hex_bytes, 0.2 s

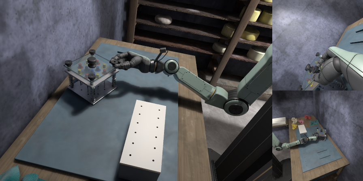R -39 456 694, -82 0 -57, -57 8 82, 12, tips 19 35 149, 21 78 149, 8 54 77, -14 52 68. Base. Camera 1493, 8 66 75, 99 -12 0

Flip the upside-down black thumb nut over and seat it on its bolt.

800800800800800800FFF7F37E58077F6821804800800800800800800800800800
